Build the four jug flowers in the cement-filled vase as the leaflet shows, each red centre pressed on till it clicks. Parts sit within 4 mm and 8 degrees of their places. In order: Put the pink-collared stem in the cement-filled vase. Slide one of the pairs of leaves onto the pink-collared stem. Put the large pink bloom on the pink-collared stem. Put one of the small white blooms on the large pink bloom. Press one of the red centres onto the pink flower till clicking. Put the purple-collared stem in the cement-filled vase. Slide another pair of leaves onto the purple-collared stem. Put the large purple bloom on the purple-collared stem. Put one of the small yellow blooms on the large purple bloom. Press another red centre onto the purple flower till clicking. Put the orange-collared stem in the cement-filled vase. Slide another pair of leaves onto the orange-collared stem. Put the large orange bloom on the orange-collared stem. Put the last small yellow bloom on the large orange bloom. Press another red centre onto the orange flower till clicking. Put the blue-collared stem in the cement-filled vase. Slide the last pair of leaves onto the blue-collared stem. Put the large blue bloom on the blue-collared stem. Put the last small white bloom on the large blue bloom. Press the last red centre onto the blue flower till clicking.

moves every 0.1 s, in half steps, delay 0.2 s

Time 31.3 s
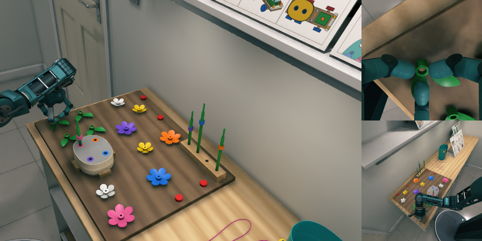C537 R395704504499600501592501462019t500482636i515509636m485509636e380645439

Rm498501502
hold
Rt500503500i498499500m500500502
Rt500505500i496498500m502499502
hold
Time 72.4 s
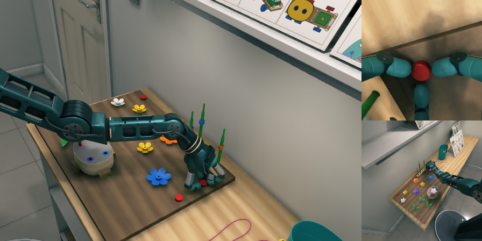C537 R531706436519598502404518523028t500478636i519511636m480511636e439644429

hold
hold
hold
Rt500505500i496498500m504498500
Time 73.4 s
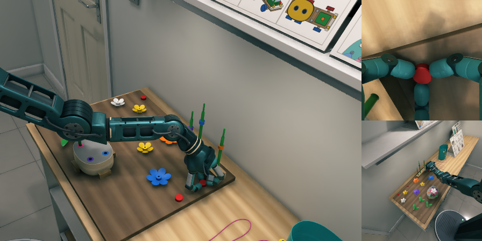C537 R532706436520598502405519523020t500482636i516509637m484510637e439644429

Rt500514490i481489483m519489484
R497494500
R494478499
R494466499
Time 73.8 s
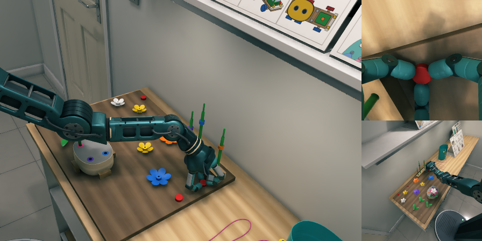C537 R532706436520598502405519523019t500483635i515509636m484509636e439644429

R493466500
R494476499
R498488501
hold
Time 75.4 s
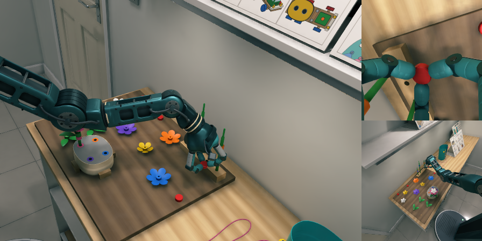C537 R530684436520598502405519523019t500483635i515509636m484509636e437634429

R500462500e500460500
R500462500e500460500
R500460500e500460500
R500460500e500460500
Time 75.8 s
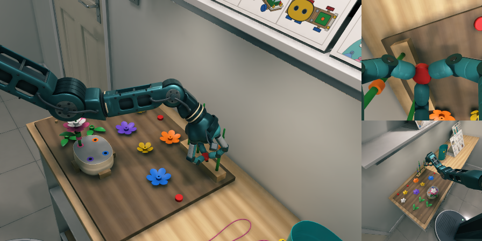C537 R530676436520598502405519523019t500483635i515509636m484509636e437626429

R500460500e500460500
R500462500e499460498
R500460500e500460500
R500460500e500460500
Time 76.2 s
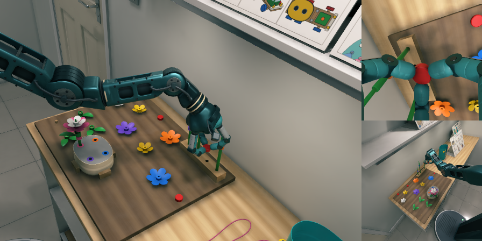C537 R530667436520598502405519523019t500483635i515509636m484509636e437617429

R498460501e500462500
R498460501e500462500
R500460500e500460500
R500462500e500460500
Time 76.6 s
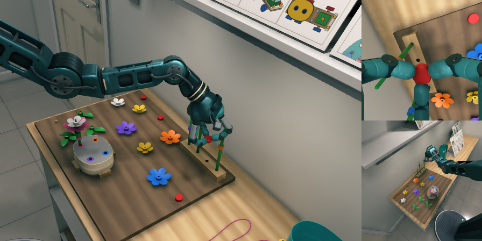C537 R530659436520598502405519523019t500483635i515509636m484509636e437608429

R500462500e500460500
R500464500e499460498
R500472500e499460498
R500482500e499472498
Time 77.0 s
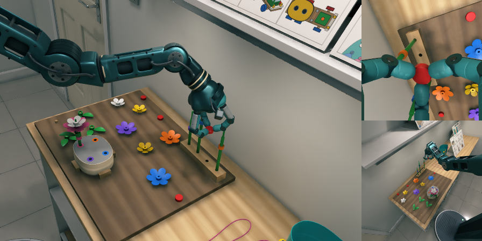C537 R530651436520598502405519523019t500483635i515509636m484509636e437600429

hold
hold
hold
hold
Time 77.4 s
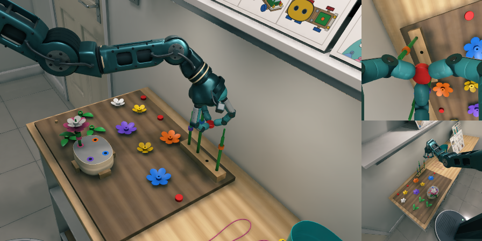C537 R530646436520598502405519523019t500483635i515509636m484509636e437594429

R497500502
R479500506
R457504510
R428508517500502500500
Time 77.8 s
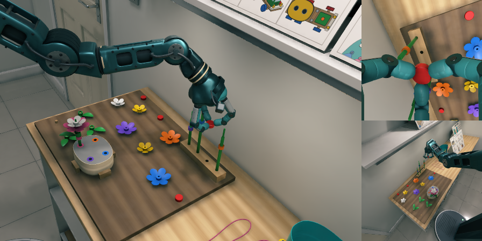C537 R529646436520598502405519523019t500483635i515509636m484509636e436594429

R407508523
R395510524499504498500
R391512525499506498500
R389512526497506500500
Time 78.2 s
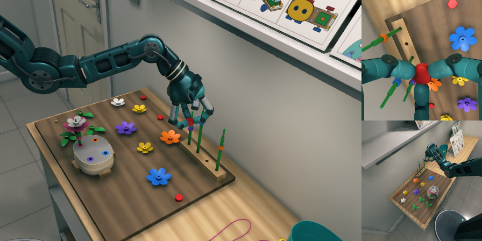C537 R513648440521598502405520524019t500483635i515509636m484509636e424608430

R394512525497506500500i481488482m518488485
R395512527497506500500
R392512526497506500500
R390512528499506498500
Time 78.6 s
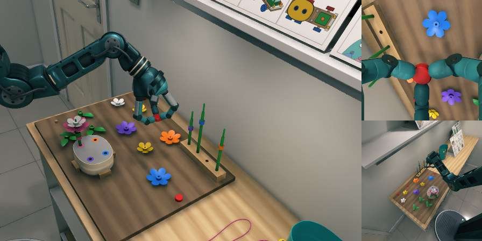C537 R490650445523597499407522528019t500483635i515509636m484509636e404620430

R392512526499506498500
R392512526497506500500
R392512526497506500500
R392514526497506500500
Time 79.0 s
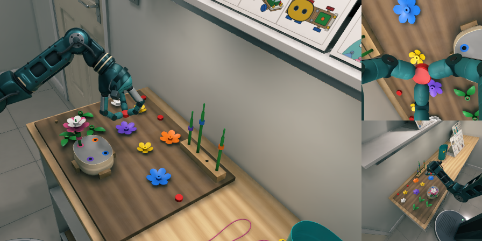C537 R466652451525597497408525532019t500483635i515509636m484509636e386626428

R392514526497506500500
R398512524
R405512524500502500500
R426510518
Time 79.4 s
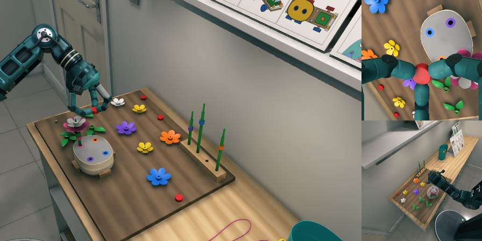C537 R443655456526596494410527535019t500483636i515509636m484509636e372629422

R451506512
R478504507
hold
R500500503
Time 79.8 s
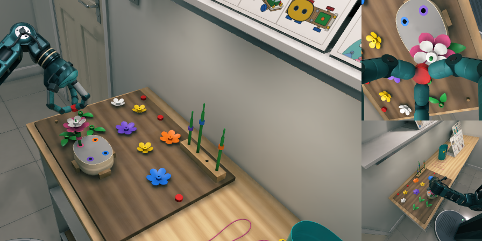C537 R429656459527596494411527536019t500483636i515509636m484509636e367629416

hold
R500502500
R499518498498502501500
R500532497497502500500
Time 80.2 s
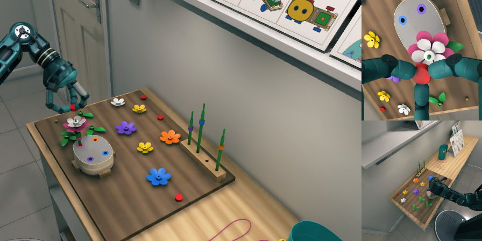C537 R429656460526596494411527536019t500483636i515509636m484509636e367629416

R500534497496502498500
R502530499i481488482m518488485
R500518500i481488482m518488485
Ri481488482m518488485
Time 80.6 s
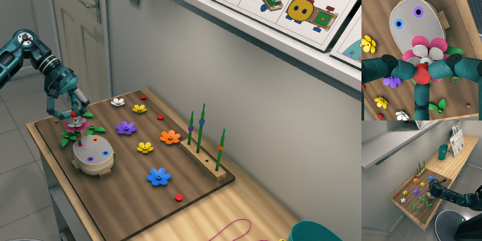C537 R429663459526596491411528537019t500483636i515509636m484509636e367629415

Ri481488482m518488485
Ri481488482m518488485
R500500500i481488482m518488485
R500504500t500513491i481488482m518488486
R500510500i481488482m518488486
R500510500500498500500i481488482m518488485
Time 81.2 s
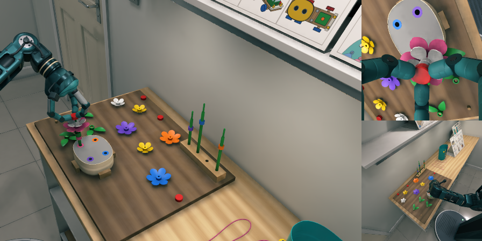C537 R429664459527596491411528537019t500483636i515509636m484509636e367629415

R500510500i481488482m518488485
R500510500i481488482m518488485
R500510500i481487482m518488485
Ri481487482m518488485
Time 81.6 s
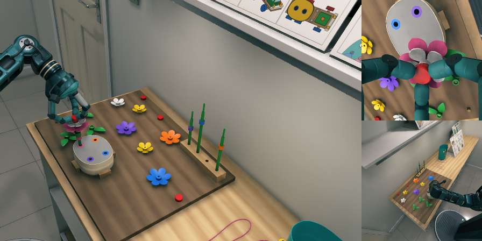C537 R429666459527596491411528536019t500483636i515509636m484509636e366629414

R500500500i481487482m518488485
Ri481487482m518488485
Ri481487482m518488485
Ri481487482m518488485
Ri481487482m518488485
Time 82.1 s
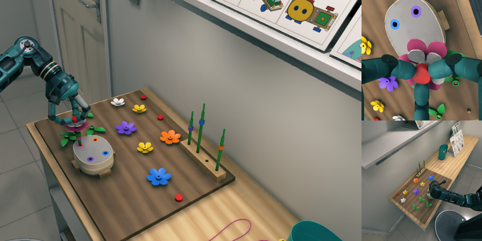C537 R429667459527596491411528536019t500483636i515509636m484509636e366629414

Ri481487482m518488485
Ri481487482m518488485
R500504500i481487482m518488485
R500508500i481487482m518488485
R500512500i481487482m518488485
R499514498i481487482m518488485
R499516498i481487482m518488485
Ri481487482m518488485
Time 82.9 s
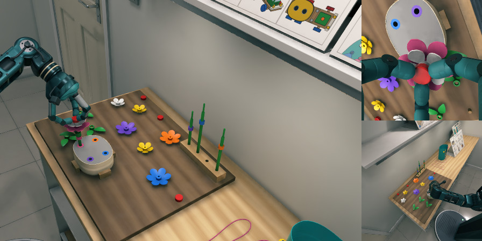C537 R429667459527596492411528536019t500483635i515509636m484509636e366628414

R502514499i481487482m518488485
Ri481487482m518488485
R499510498i481487482m518488485
R499504498i481487482m518488485
R500500500i481487482m518488485
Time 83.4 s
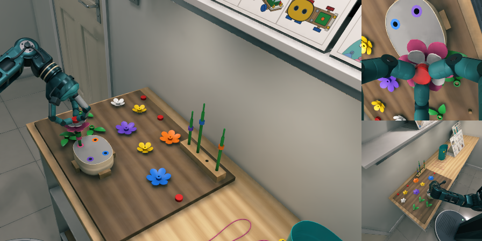C537 R429668459527596492411528536019t500482635i515509636m484509636e366628414

Ri481487482m518488485
Ri481487482m518488485
R499502498i481487482m518488485
Ri481487481m518488485
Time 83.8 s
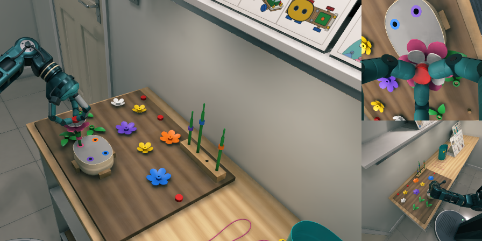C537 R429667459527596492411528536019t500483635i515509636m484509636e366629414

R503498498501500504500i481487481m518488485
R512494496503502510500i481487481m518487485
R515494496504502512500i481487482m518487485
R512498499502500509500i481487482m518487485
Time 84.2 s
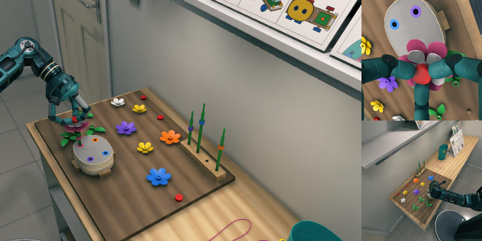C537 R429667459526596492411527536019t500483635i515509636m484509636e366629414

R504502499i481487482m518487485
R500506500i482487483m518487485
R496506501i482487483m518487485
R493502500i482488483m518487485
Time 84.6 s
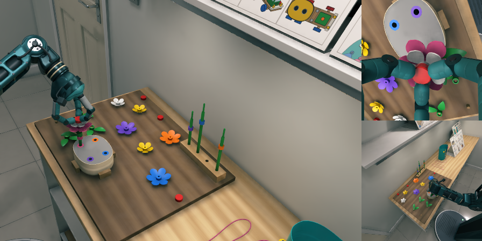C537 R432667459519598493409521537018t500483636i515509636m484509636e367629416

R493502500i482488483m518487485
Ri482488483m518487485
R498502501500500503500i483488484m518487485
Ri483488484m518487485
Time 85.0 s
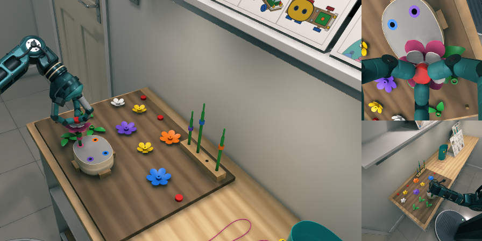C537 R430667459520598493409521537018t500483635i514508636m484509636e367629416

Ri483488483m518487484
Rt500511493i485490487m515489488
Rt500504498i494496496m506495496
Rt500499500i500500501m500500501
Ri501501500m499501500
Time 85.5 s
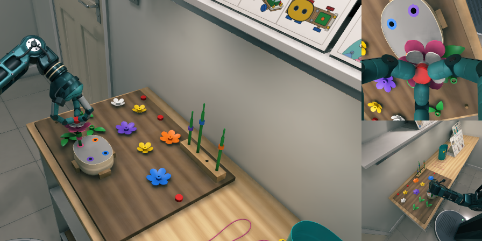C537 R430667459519598493409520537018t500483635i514508636m484509636e367629416

Rt500498500i501501500m498501500
Rt500497500i502501499m498501499
Rt500496500i503502499m497502499
Rm498501500
Ri502501500
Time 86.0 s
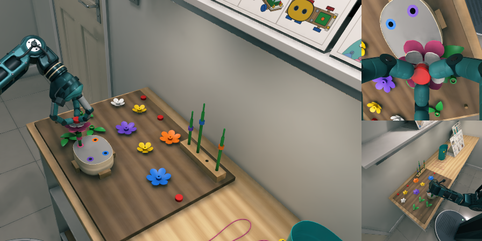C537 R430668459519598493409520537022t500480635i516509636m483510636e367629416

Rt500499501i501501501
hold
R500492500t500500501
R500482500
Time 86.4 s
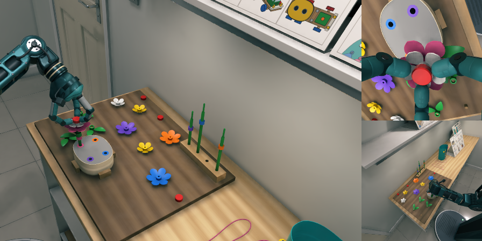C537 R430668459519598493409520537028t500477636i519511636m481511636e367629416

R500478500
R500480500
R500488500
hold
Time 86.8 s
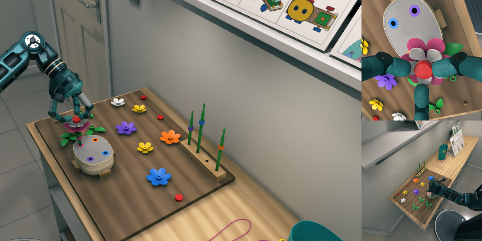C537 R430664459519598493409520537028t500477636i519511636m481511636e367629417

hold
hold
R500502500504500509500
R500506500507500520500
R500508500510500523500
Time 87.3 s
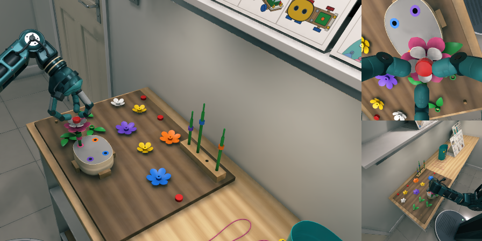C537 R430663459519598493409520537028t500477636i519511636m481511636e368629417

R500512500510500523500
R500516500506500515500
R500518500
R500512500
